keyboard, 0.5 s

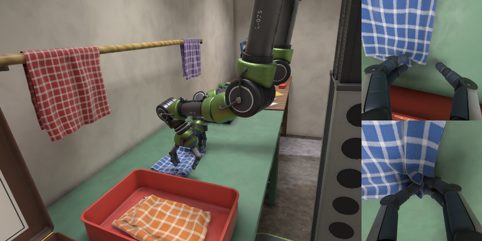R 46 499 979, 1 100 2, 48 -2 88, 2, tips 0 -11 144, 12 10 146, -12 7 145. L -27 467 795, -10 99 6, 91 12 -41, 57, tips 0 38 145, 12 -36 146, -12 -36 147. Base. Camera 521, -3 33 94, 100 10 0

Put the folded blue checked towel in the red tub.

R> x2 L> d1 f1 w1 e3
